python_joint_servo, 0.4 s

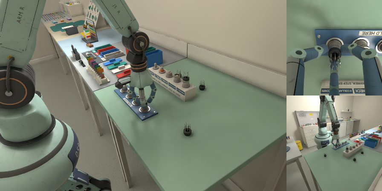R joints -12 19 127 -4 26 -62, 354 80 48, 0 0 -100, 22 97 0, 30, tips 0 -23 145, 20 12 145, -20 11 145. Torso joints 277. Base. Camera 259 -559 497, 13 83 -54, 97 -22 -11
arm.servo_j([-0.212, 0.324, 2.224, -0.062, 0.457, -1.079])
arm.gripper.move(0.030)
arm.move_thumb(0.000, -0.023, 0.145)
arm.move_index(0.020, 0.012, 0.145)
arm.move_middle(-0.020, 0.011, 0.145)
torso.move(0.277)
base.move(0.000, 0.000, 0.000)

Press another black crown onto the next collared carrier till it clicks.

arm.servo_j([-0.207, 0.213, 2.202, -0.048, 0.589, -1.101])
arm.gripper.move(0.036)
arm.move_thumb(0.000, -0.026, 0.146)
arm.move_index(0.023, 0.013, 0.146)
arm.move_middle(-0.022, 0.013, 0.146)
